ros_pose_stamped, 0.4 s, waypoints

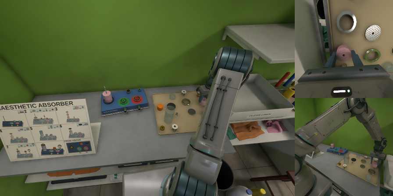R 550 -326 47, 1 1 -100, -4 100 1, 47. Base. Camera 3 138 723, 67 -10 -73, -15 -99 0
pose: {position: {x: 0.5497, y: -0.3264, z: 0.0469}, orientation: {x: -0.019, y: 1.000, z: 0.003, w: 0.003}}
gripper: {position: 0.0466}
base: {forward: 0.0000, left: 0.0000, turn_left: 0.000}

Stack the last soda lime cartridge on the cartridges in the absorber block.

pose: {position: {x: 0.5696, y: -0.1812, z: 0.1118}, orientation: {x: -0.023, y: 1.000, z: 0.002, w: 0.004}}
gripper: {position: 0.0366}
